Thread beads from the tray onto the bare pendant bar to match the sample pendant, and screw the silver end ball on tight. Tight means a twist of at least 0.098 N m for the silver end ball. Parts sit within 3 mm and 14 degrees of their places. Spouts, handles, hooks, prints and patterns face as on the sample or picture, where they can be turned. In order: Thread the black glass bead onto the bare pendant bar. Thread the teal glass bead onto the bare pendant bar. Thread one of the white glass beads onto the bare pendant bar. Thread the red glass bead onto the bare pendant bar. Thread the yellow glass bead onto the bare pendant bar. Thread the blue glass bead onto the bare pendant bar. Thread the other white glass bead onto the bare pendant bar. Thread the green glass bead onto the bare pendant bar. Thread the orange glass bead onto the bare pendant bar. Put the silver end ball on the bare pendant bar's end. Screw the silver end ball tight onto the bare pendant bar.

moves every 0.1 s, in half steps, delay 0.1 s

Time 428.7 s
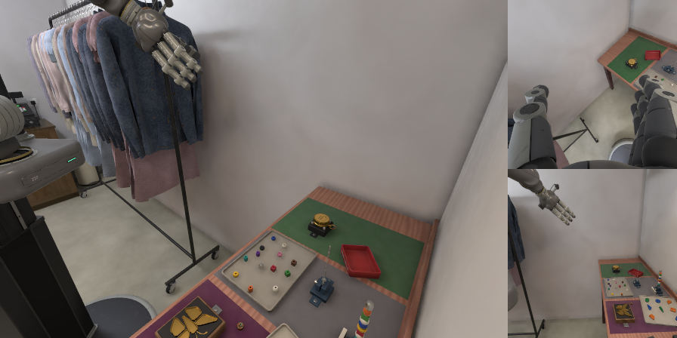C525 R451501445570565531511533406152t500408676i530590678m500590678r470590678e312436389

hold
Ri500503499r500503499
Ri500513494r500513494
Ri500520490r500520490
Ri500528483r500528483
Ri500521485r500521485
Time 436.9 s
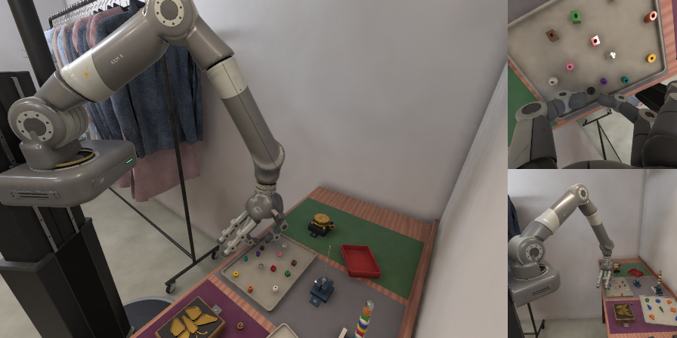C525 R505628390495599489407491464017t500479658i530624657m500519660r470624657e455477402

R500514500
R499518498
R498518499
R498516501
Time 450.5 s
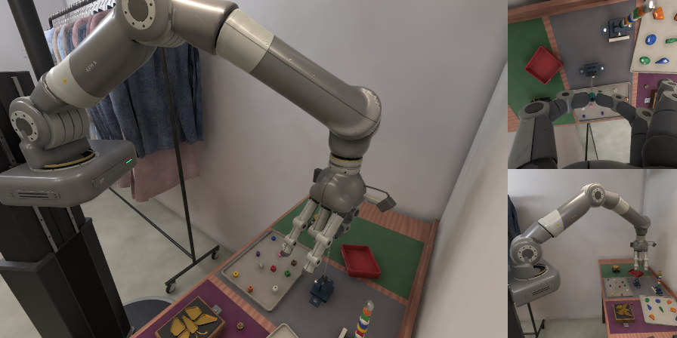C525 R542591352500600500421500439009t500482658i530614665m500515660r470613666e455479371

R502506499
R503512497
R501514498
R500512500
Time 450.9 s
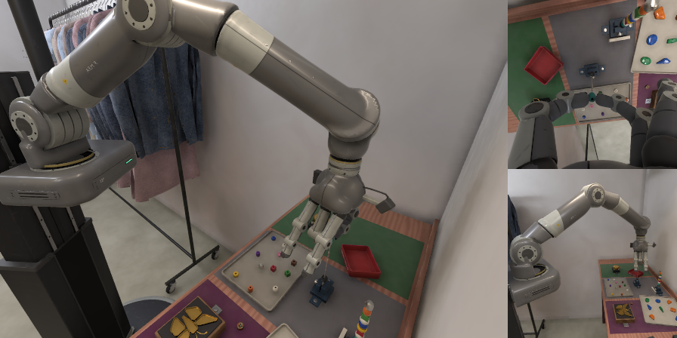C525 R543592352500600500421500439009t500482658i530614665m500515660r470613666e456480371

R500512500
R500510500
R500510500
R498508501
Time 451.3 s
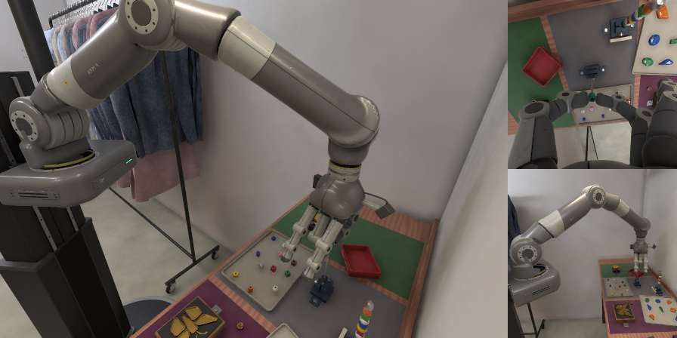C525 R543595352500600500421500439009t500482658i530614665m500515660r470613666e457481371

R498504501
hold
hold
R502518499
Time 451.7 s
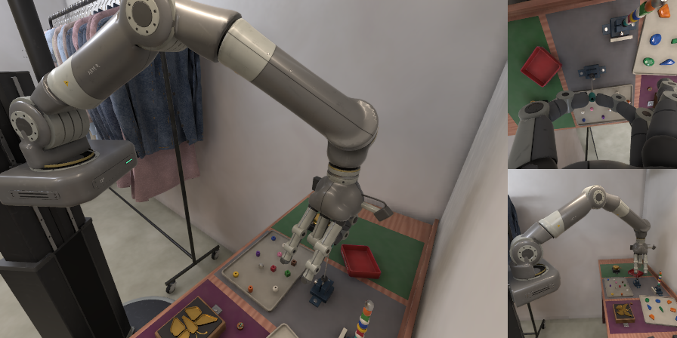C525 R543596352500600500421500439009t500482658i530614665m500515660r470613666e457482371

R500536500
R500554500
R500564500
R500570500
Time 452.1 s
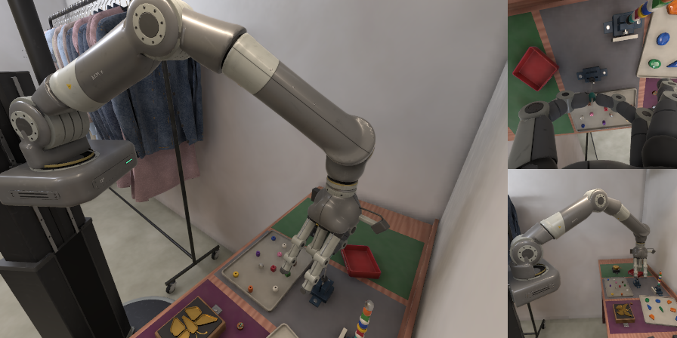C525 R543607352500600500421500439009t500482658i530614665m500515660r470613666e460487370

R500568500
R499556498
R500540500t500501500i500499501
R500522500t500501500i500499500m500499500
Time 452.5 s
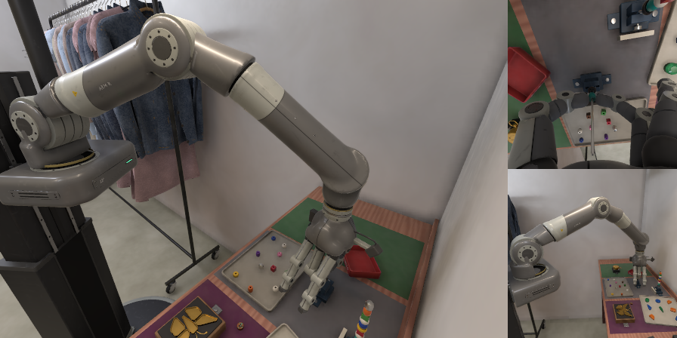C525 R543620352500600500421500439009t500482658i530614666m500515660r470613666e463495370

Rt500499500i500500499m500501500
Rt500498500i500501499m500502500
Rt500496500m500504500
hold
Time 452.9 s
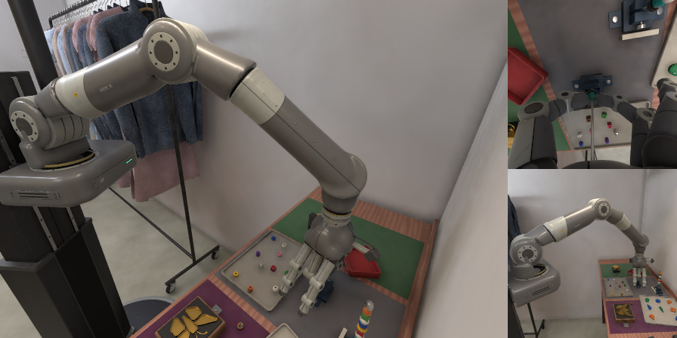C525 R543620352500600500421500439013t500481658i530614665m500517661r470613666e464495370

Rt500498500i500503498r500504497
Ri500506495r500507494
Ri500508494r500509493
Ri500507495m500500499r500507494
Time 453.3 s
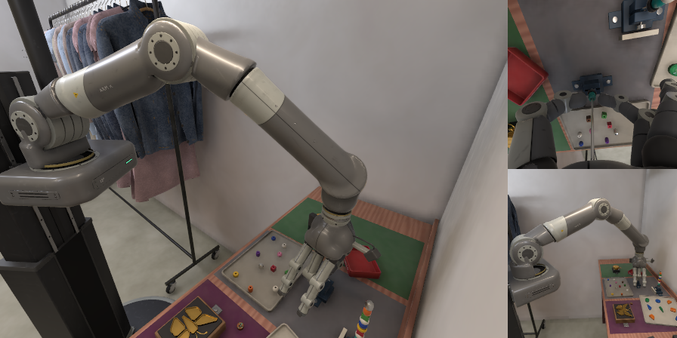C525 R543620352500600500421500439017t500479658i530620661m500519661r470619661e464495370

Rr500505496
Ri500501499
Ri500502498
R498500501
R489496507
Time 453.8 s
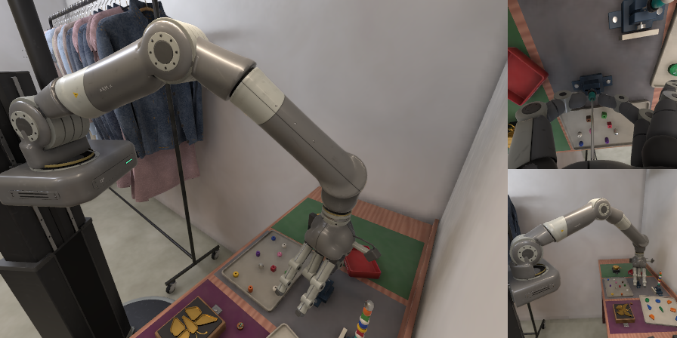C525 R543620352500600500421500439017t500479658i530622659m500519660r470624657e463495370

R477490514498502499500i500503497
R453490519491508496500e479444524
R430494516484512494500e471430541
R415504508480514493500e472434557
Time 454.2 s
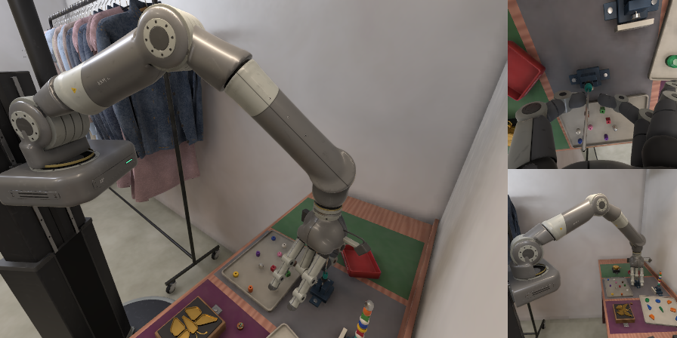C525 R535619355502600495418499443017t500479658i530622659m500519660r470624657e459484375

R410514497478516493500e478452568
R418526488476516496500e490476571
R432534487479514497500
R456532491487508499500
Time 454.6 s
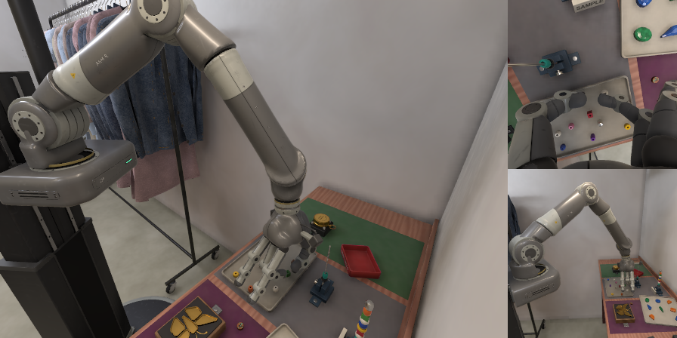C525 R517623353506597478412495453017t500479658i530622659m500519660r470624657e456477389

R478526495494504500500
R493516496
hold
hold
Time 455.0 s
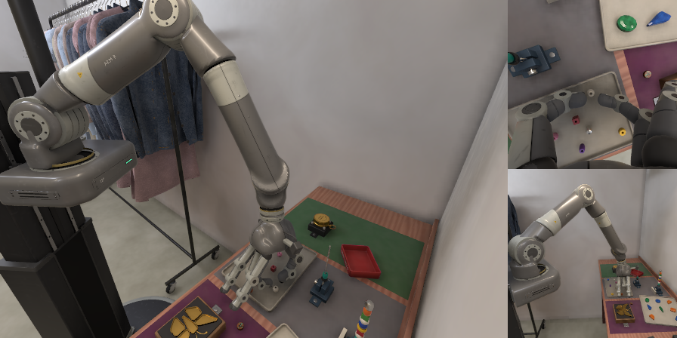C525 R512628352506596474410493456017t500479658i530622659m500519660r470624657e458479392

hold
R500508500
R501516502
R501518502
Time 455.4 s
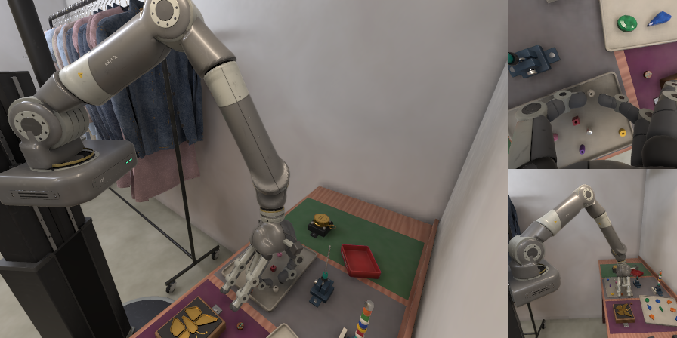C525 R512629352505596474410493456017t500479658i530622659m500519660r470624657e458481392

R498518501
R498516501
R500512500
R500506500
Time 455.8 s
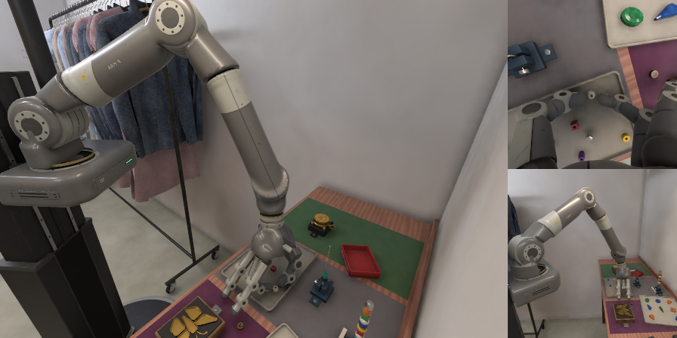C525 R512633353505596474410493456017t500479658i530622659m500519660r470624657e460483393

hold
Rt500504500i500502498m500496500
Rt500505500m500495500
Rt500505500
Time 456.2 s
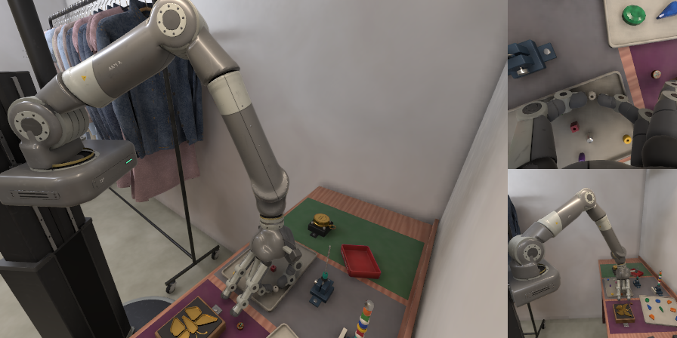C525 R512633353506596474410493456014t500480658i530622660m500517660r470624657e460483393

Rt500504500i500503497m500495500
Rt500499500m500499500
R500502500t500500499i500502498m500498499r500497503
R500502500i500499500m500498498r500494505
Rt500502499i500499501m500497499r500493506
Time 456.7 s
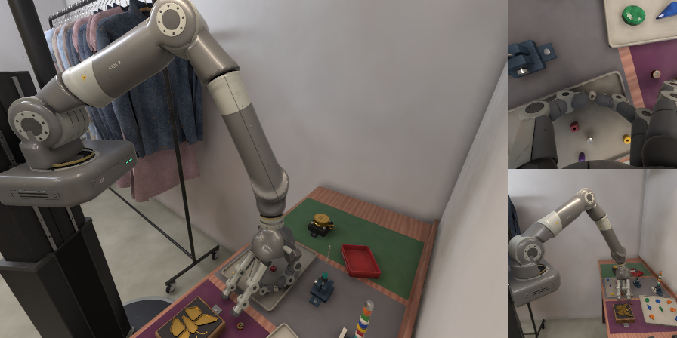C525 R512633353506596474410493456009t500482658i530620661m500515660r470623658e460483393

Rr500494505
Ri500501499r500495504
Rr500496503
R500498500
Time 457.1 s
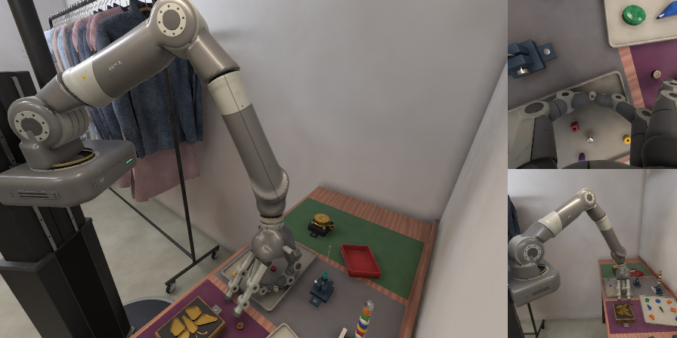C525 R512633353506596474410493456009t500482658i530618663m500514660r470616664e460483393

R500490500i500498501r500498501
R500478500
R502464499500498500500i500496503
R504450499
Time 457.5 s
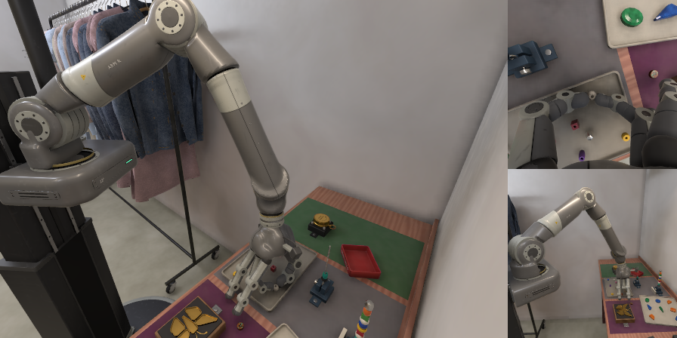C525 R512630353506596474411493456009t500482658i530616664m500514660r470613666e458480393

R513434501500494500500
R527418501500490500500
R542412501501490502500e469460485
R552416501501488502500e476470481
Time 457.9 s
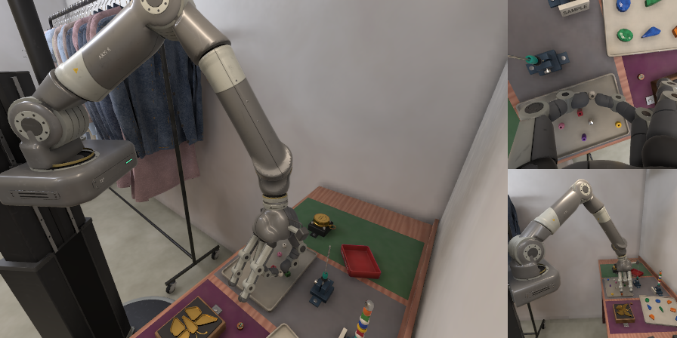C525 R517614353507596474413493451009t500482658i530613666m500514660r470613666e451470391

R562422500500488500500e486482487
R569428503500488500500e495494489
R571436502500488500500
R571448502500490500500
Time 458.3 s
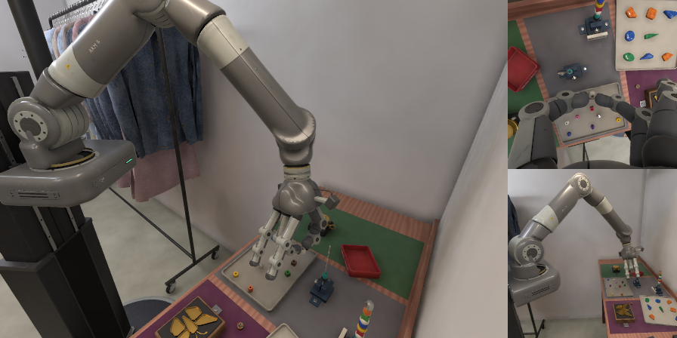C525 R531597353509596475418493443009t500482658i530613666m500514660r470613666e450468389

R556468502500494500500
R535486501
R516494500
R504498499
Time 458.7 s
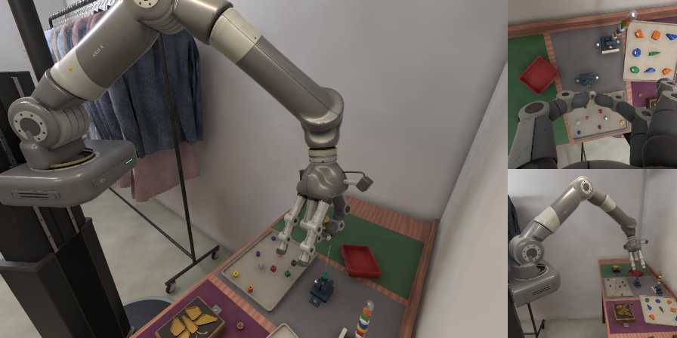C525 R541590354510596475421493440009t500482658i530613666m500514660r470613666e452472388

hold
hold
R503504497
R507510494
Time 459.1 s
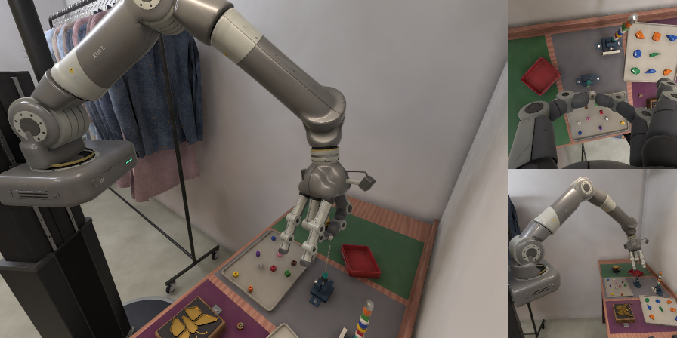C525 R542590353510596475421493440009t500482658i530613666m500514660r470613666e453472388

R505514495
R501514498
R500512500
R500510500
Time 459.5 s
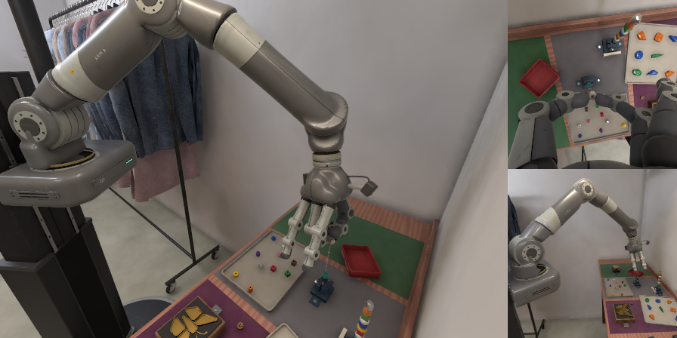C525 R543593352510596475421493440009t500482658i530613666m500514660r470613666e454474387

R500510500
R500508500
R500504500
hold
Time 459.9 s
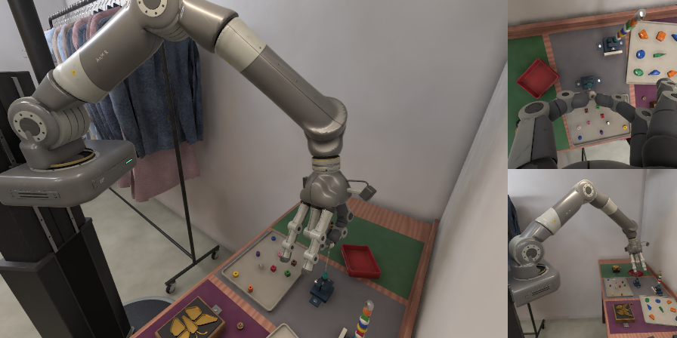C525 R543595352510596475420493440009t500482658i530613666m500514660r470613666e455475387

hold
R500514500
R500530500
R500546500
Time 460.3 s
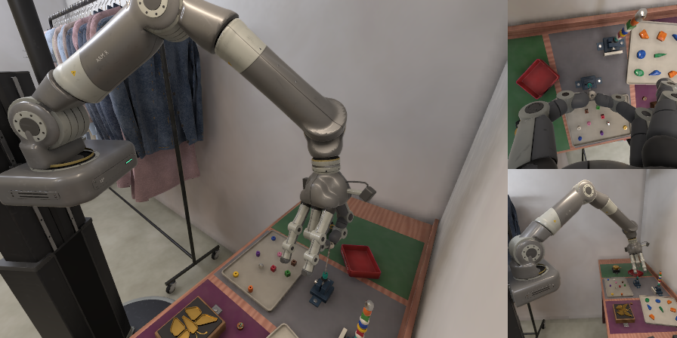C525 R543597352510596475420493440009t500483658i530613666m500514660r470613666e456477387

R500556500
R500560500
R500560500
R500548500e514526492
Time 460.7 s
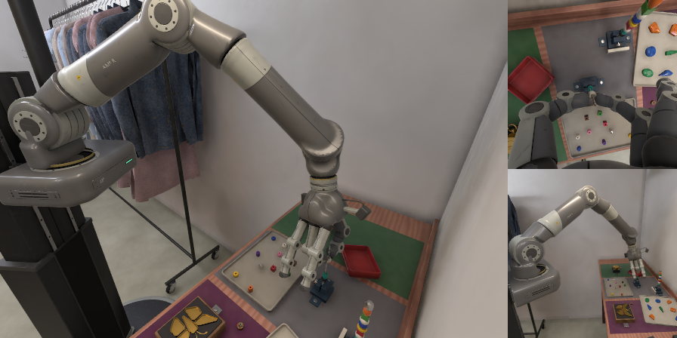C525 R543610352510596475420493440009t500483658i530613666m500514660r470613666e460484388

R500534500t500501500
R500518500t500501500m500499500
Rt500499500m500501500
Rt500497500m500503500
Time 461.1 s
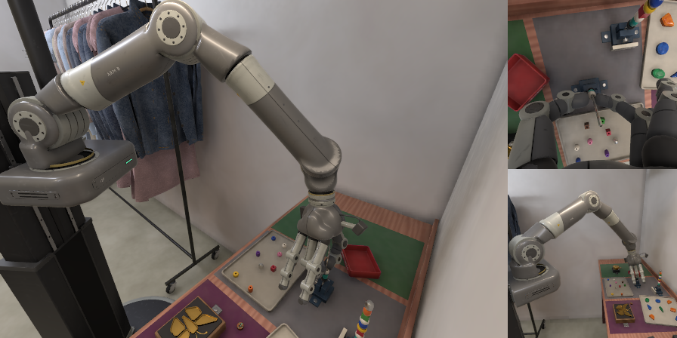C525 R543617352510596475421493440008t500483658i530613666m500514660r470613666e462487387

Rt500495500m500504500
Rt500497500i500505497m500504500r500505497
Rt500498500i500508494r500508494
Ri500508493r500508494
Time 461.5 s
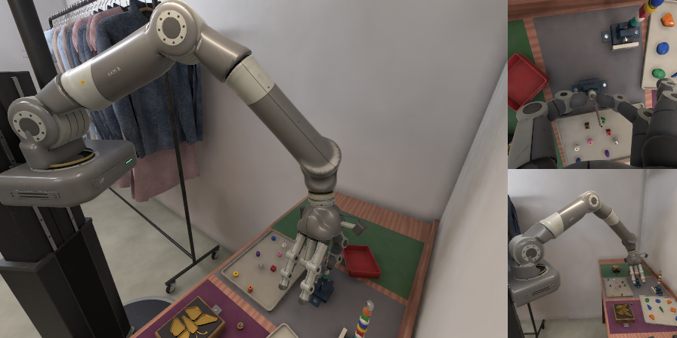C525 R543616353510596475421493440016t500479658i530616664m500518660r470617664e462487387

Ri500506495r500506495
Ri500504496r500504496
hold
Ri500504496r500502498
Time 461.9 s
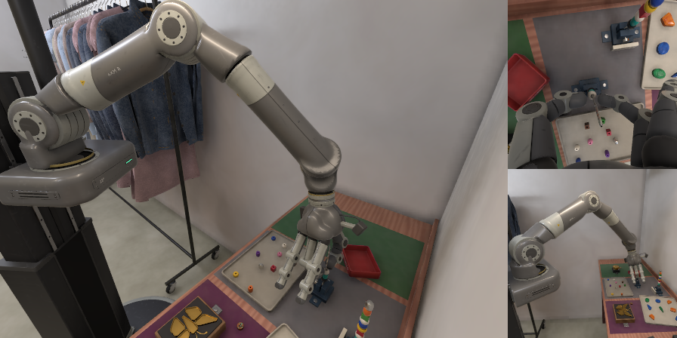C525 R543616353510596475421493440017t500479658i530621660m500519660r470622659e462486387

Ri500505496r500503497
R498500501r500503497
R489494505500498500500i500503497r500505496
R474490513502496501500
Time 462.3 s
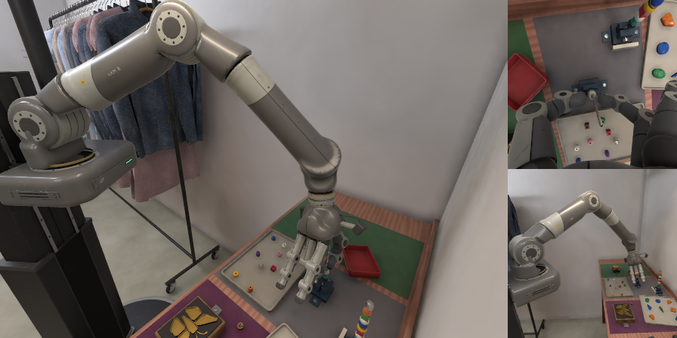C525 R542616353510596475421493440017t500479658i530625657m500519660r470620661e461485387

R453494525508494506500r500505496
R432506534513492511500r500504497
R421518539516490514500r500502498
R418526540517488516500
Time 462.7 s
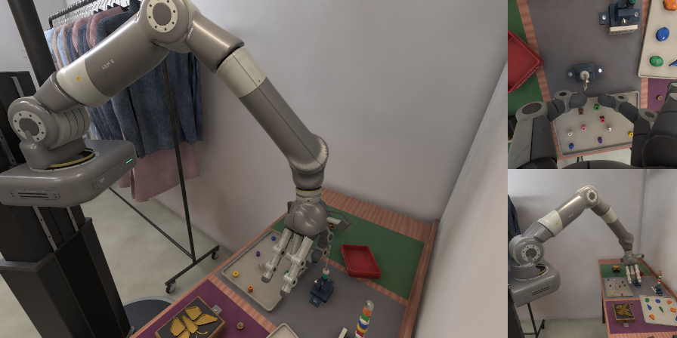C525 R532616358507598481424493436017t500479658i530625657m500519660r470624657e458480386

R422532541517488516500
R433538536514490515500r500502498
R455536524511494510500
R476530510e506512482
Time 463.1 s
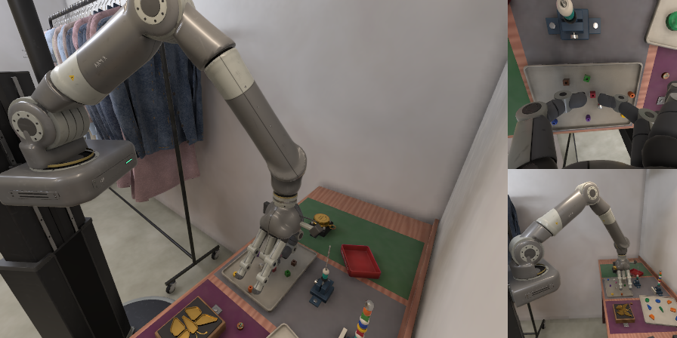C525 R514624368496600493431493428017t500479658i530625657m500519660r470623659e456478380

R491516504
R498504501501500502500
R500500500
hold
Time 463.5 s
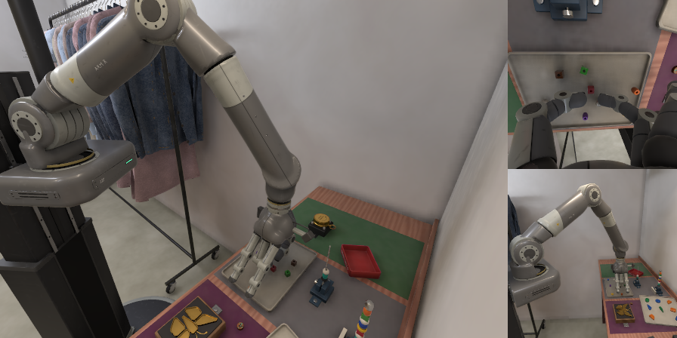C525 R512627369495600495431493428017t500479658i530625657m500519660r470623659e457479379

hold
hold
R500508500
R500516500
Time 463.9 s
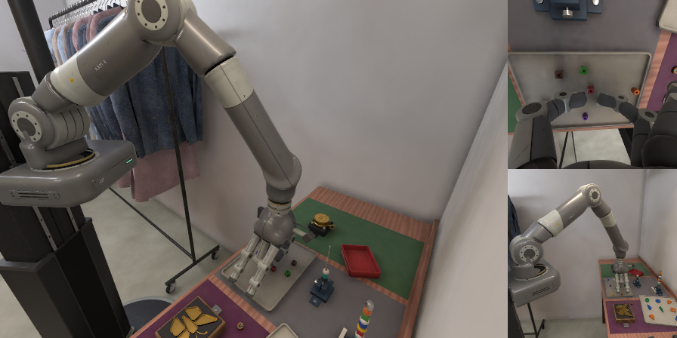C525 R512627368495600495431493428017t500479658i530625657m500519660r470623659e457479379

R500518500
R500516500
R500514500
R500512500
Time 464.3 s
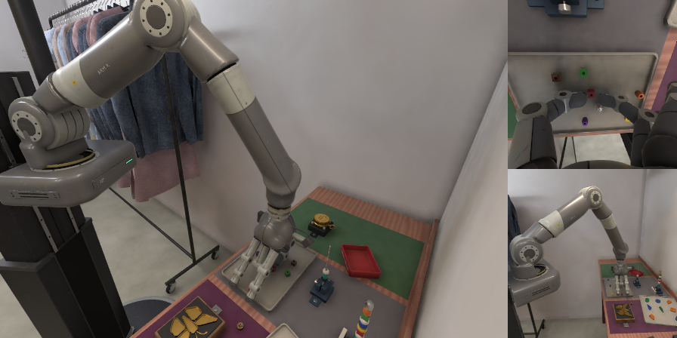C525 R512632368495600495431493428017t500479658i530625657m500519660r470623659e459482379

R500506500
hold
hold
R500500500t500505500m500494500r500502498
hold
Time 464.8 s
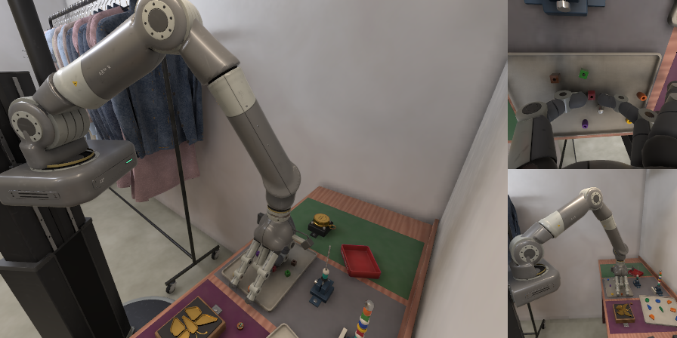C525 R512632369495600495431493428017t500479658i530625657m500519660r470623659e459483379

Rt500505500
Rt500504500m500494500
Rt500499499i500499501m500498498r500502498
Rt500499499i500495504m500497498r500499500
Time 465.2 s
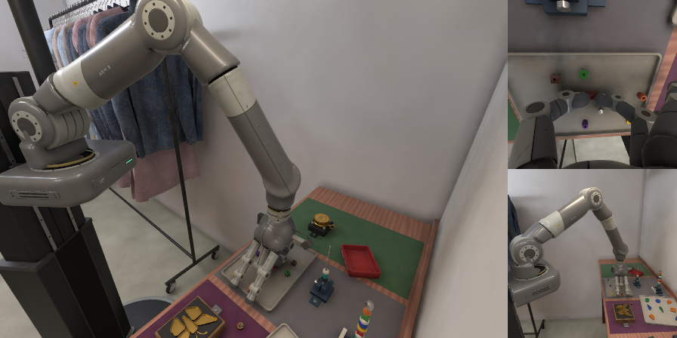C525 R512632369495600495431493428007t500483659i530625657m500513661r470622659e459483379

Ri500493506r500498501
Rt500502499i500492506m500497499r500499501
Rt500503499i500494505r500501499
Ri500495503
